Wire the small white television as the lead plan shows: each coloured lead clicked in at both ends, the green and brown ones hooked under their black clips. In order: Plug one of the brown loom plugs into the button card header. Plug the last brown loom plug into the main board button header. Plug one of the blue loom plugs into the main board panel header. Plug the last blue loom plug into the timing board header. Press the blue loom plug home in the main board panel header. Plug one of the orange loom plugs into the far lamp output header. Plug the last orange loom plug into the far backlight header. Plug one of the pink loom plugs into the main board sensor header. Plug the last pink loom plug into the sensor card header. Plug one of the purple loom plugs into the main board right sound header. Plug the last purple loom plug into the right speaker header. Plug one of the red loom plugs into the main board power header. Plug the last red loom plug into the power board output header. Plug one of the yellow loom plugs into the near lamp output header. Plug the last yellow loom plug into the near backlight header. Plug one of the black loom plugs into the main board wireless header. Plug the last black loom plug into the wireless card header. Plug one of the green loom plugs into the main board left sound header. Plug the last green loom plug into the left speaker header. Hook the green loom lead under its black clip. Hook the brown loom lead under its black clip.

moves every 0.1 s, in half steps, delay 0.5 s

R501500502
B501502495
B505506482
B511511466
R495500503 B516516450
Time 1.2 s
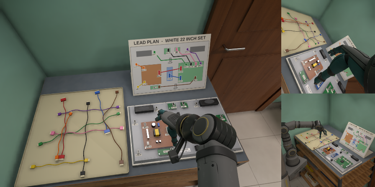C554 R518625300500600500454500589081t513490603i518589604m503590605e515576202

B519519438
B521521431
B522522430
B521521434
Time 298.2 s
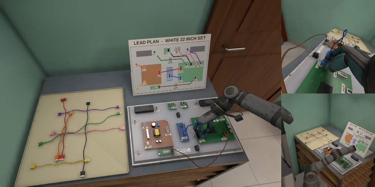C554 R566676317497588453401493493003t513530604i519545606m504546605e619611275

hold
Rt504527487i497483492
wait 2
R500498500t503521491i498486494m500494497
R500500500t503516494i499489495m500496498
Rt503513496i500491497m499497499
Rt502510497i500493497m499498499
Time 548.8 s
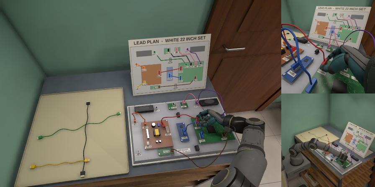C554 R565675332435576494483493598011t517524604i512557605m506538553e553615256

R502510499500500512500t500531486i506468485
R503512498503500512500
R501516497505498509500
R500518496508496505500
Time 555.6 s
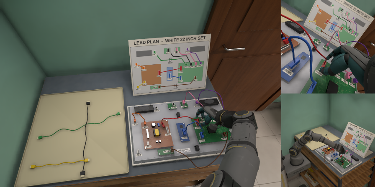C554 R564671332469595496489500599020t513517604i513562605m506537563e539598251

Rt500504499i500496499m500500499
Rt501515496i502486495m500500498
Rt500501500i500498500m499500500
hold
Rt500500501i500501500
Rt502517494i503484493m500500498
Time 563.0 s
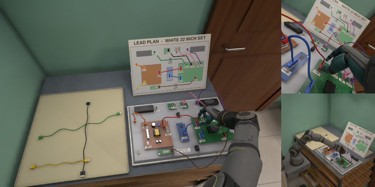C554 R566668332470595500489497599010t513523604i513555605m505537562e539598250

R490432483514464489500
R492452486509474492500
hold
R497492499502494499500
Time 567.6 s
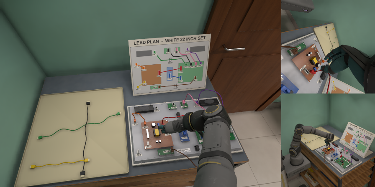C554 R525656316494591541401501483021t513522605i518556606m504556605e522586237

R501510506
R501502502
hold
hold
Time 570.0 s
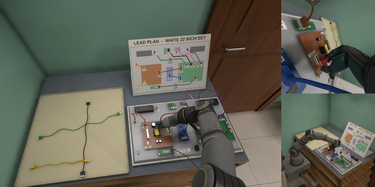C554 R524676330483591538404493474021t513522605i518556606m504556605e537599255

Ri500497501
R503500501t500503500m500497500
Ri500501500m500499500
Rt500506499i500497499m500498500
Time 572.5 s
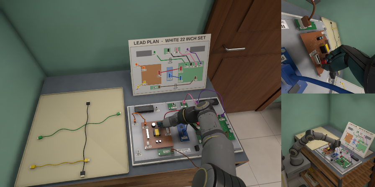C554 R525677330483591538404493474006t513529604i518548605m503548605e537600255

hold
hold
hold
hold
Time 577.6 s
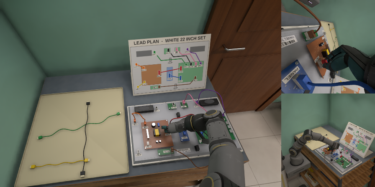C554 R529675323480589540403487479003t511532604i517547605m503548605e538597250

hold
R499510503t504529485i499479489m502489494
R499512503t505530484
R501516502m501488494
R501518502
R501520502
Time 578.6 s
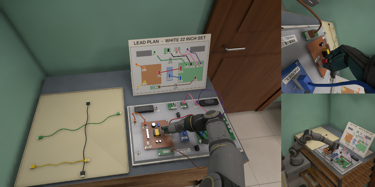C554 R529675323480589540403487479003t511532604i518547605m504548605e538597250

R501506502
R500500500500500500500
R500498500
hold
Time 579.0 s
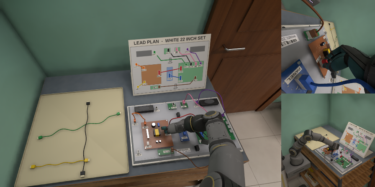C554 R529676324480589540403487479003t511532603i518547605m504548605e538597251

hold
hold
Rt502516493i499489495m500494497
Rt500501500i500499500m500499500
Rt500499500i500501500m500501500
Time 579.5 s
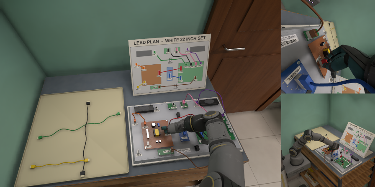C554 R529676324480589540403488480003t512532604i518547605m504548605e538597250

Rt500499500i500502500m500502500
Rt500499500i500502500m500502500
Rt500498500i500502500m500503500
Rt501494500i499505500m500505500
hold
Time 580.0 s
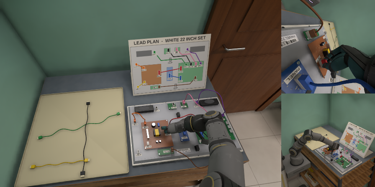C554 R529676324480589540403488480004t512531604i519548605m504548605e538597250

Rt501496500
hold
hold
hold
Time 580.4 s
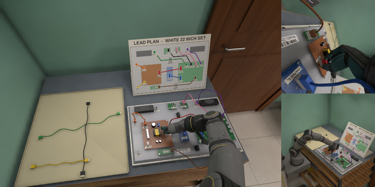C554 R529676323480589540403488479010t512528604i519551605m504551606e538597250

R501490494
R504480488
R504464479
R499454472
R496442467
R491434463
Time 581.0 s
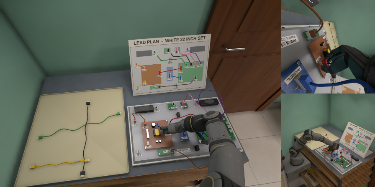C554 R529676323480589540403488479018t513524604i518555605m504555606e538597250

R485434464497508502500
R481440469494518501500
R475448475490528504500
R473452479489534505500
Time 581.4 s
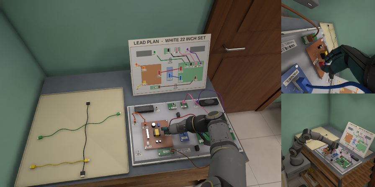C554 R529670320480589540403488479018t513524604i518555605m504555606e534593246

R470454481487540506500
R471456483487542506500
R469456484487542506500
R471456483487542506500
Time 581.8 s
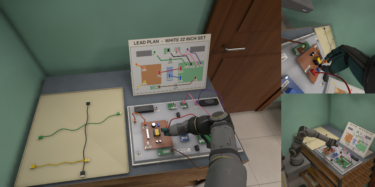C554 R527661315481590540402487483018t513524604i518555605m504555606e528589240

R469456484487542506500
R472458485487538506500
R479472489490528504500
R490484495
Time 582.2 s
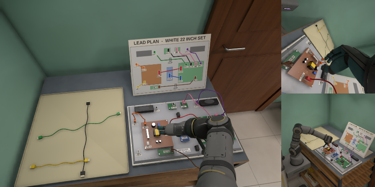C554 R523653311488592537401484506018t513524604i518555605m504555606e517585233

hold
hold
R501500502
hold
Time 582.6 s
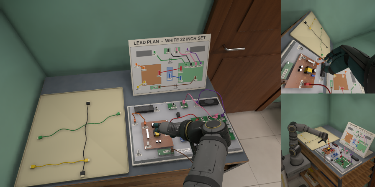C554 R517645308494594532407483533018t513524604i518555605m504555606e504583224

hold
hold
R501500502
hold
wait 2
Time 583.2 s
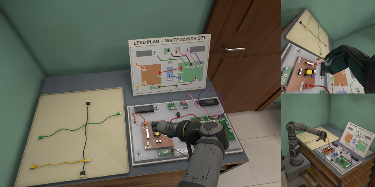C554 R516644307495595531409483537018t513524604i518555605m504555606e502584223

R501500502
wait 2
Rt500499501i500502501m500499499
Rt500492502i499510502m500493495
Rt500480502i498522501m501483480
Rt500471499i496529498m501482466
R501500502t500473497i496524496m502489468
Ri497514497m501498480
Rm500500491
Rm500500495
Rm500500496
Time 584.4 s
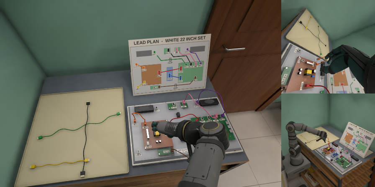C554 R516644307495595531409483537027t513516606i517565607m503547599e503583223

R501486502
R501464502
R501454502
R501466502
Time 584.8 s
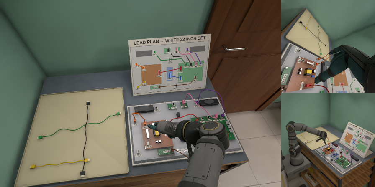C554 R516644307495595531409483537060t512490603i513589604m505536566e503583223

R500484500
hold
hold
R501500502
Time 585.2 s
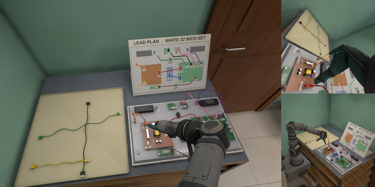C554 R516641308495595531409483537061t512489603i513589604m505536563e502584223

hold
R498500501498500501500
R489504497493498500500
R477510493484496501500
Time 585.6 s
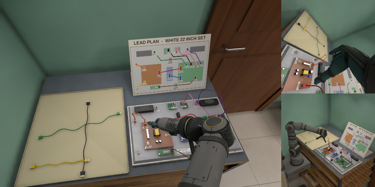C554 R516638307495595531409483537061t512489603i513589604m505536562e501584222

R466514486471492499500
R454520479458490497500
R444522471449490494500
R439526465442492486500e522498512
R436526462437494478500e527500517
R437528459432498466500e526500524
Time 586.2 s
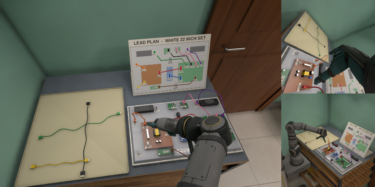C554 R514639306494596526408485536061t512489603i513589604m505536562e502584223

R440526459434502454500e523502533
R445522464439506439500
R446518470451510427500
R446512481465516416500
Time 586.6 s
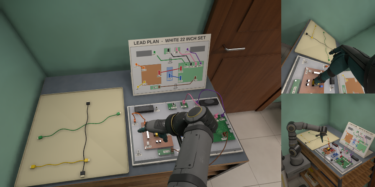C554 R505643301497600497406499534061t512489603i513589604m505536562e505583225

R443508491484520409500
R436504502505522405500e474510549
R427500512526524409500e459512544
R417494518546524415500
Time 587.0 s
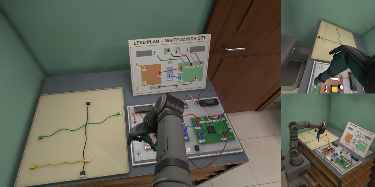C554 R497646293518592464409530529061t512489603i513589604m505536562e508584229

R405490521564522425500
R395486520580520439500
R383482516589516454500e434518510
R379478509594510470500
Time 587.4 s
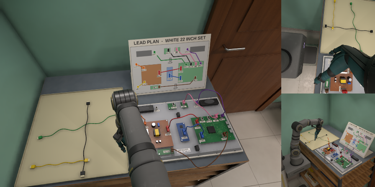C554 R489647291554566448438573529061t512489603i513589604m505536562e507585237

R376476501594506485500
R382474495588502495500
R389474488580498505500
R402476485570496511500
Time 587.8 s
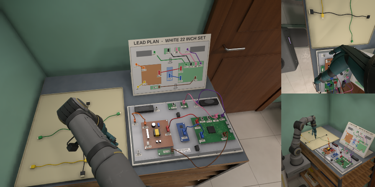C554 R475646294575551457481579559061t512489603i513589604m505536562e498587244

R419478482558496514500
R436482483543496513500
R457488487530496510500
R477492493
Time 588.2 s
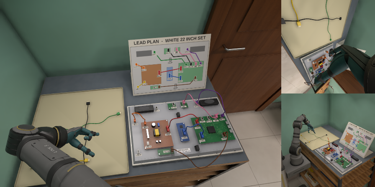C554 R452642296581557484494535594061t512489603i513589604m505536562e485591243

hold
hold
hold
R501540502t500508501i500497501
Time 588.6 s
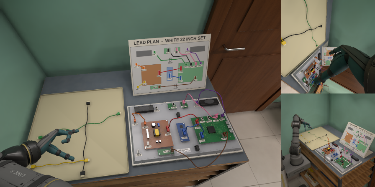C554 R439639294577563504491505599061t512489603i513589604m505536562e481593242

R503580501t500514501i499492501
R503612501500500500500t500516501i500489501
R503620501t500513500i500488500
R503622501t500513500i500488500
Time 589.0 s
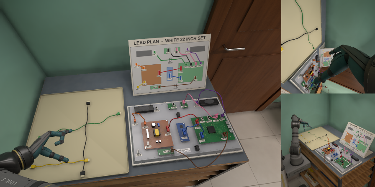C554 R436638293576565509490498599061t512489603i513589604m505536562e480593241

R503622501t500514500i500487500
R503618501t500514500i500487500
R503608501i500488500
R503592501t500499500i500498500
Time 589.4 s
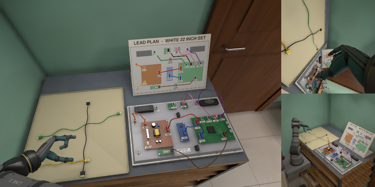C554 R436653293576564510490497599039t513505604i513577605m505536562e477595243

R503572501t501504499i501494499m500500498
R503544501t500501500i500496500m500501500
Ri500496500
R501506502i500501500m500500501
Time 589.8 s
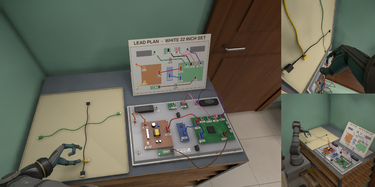C554 R436673293576564509490497599016t513520604i513562605m505536562e471601247

Rt500501500i500499500
Rt500505499i500495499m500500499
Rt500501500i499500500m499500500
Rt500505499i500497499m500500499
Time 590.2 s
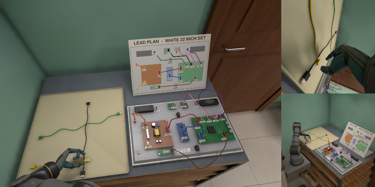C554 R436682293576565509490498599013t513522604i513557605m505537562e468605249

Rt500498501i500501501m500500501
Ri500501501
hold
hold
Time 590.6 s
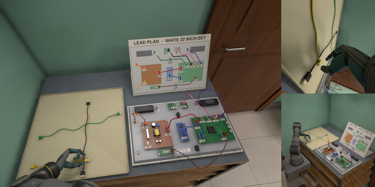C554 R436682294576565509490498599010t513524604i513555605m505537562e468605249

hold
R503510501503496501500
R503520498503494501500
R503522498
R502518499
R503514501
R503512501
hold
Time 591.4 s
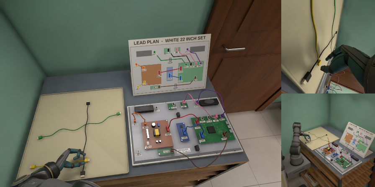C554 R436683294576565510489497599012t513522605i513557606m505537562e468605249

hold
hold
hold
Rt500507500i500494500
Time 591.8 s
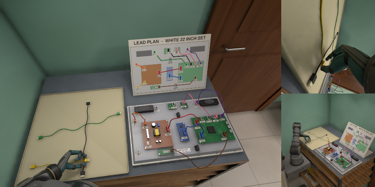C554 R436686293575565512487496599012t513522605i513557606m505537562e467606249

hold
Rt500507500i500493500
Rt500506500i501493500
Rt500502499i500497499
Rt500508498i501492498m500500499
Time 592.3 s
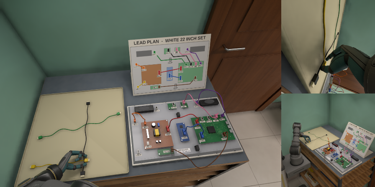C554 R436687293575565512487496599010t513523605i513556606m505537562e466606249

R501500502t501513496i502487496m500500497
Rt501516495i502485495
Rm500500497
Rm500500497
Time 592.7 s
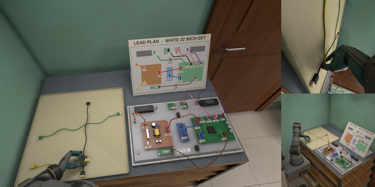C554 R436687293575565512487496599003t512528606i513551606m505537563e466606249

hold
Rm500500497
hold
hold
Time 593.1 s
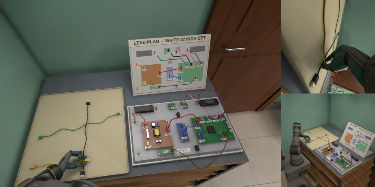C554 R436687293575565512487496599001t512529605i513550606m505537560e466606249

R503490501m500500498
R503478501
R503464501
R501456502m500500498
R500466500
R500480500
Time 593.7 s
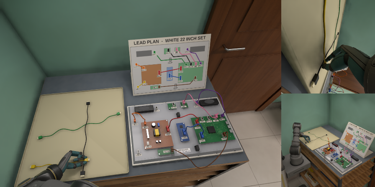C554 R436687293575565512487496599001t512529605i513550606m505537556e466606249

hold
hold
R503498501
hold
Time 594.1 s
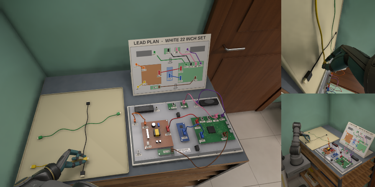C554 R436681293575565512487496599001t512529605i513550606m505537554e469603248

hold
hold
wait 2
R498470501498500515500t502516494i503485494m500501499
R496440500498500532500i503484494
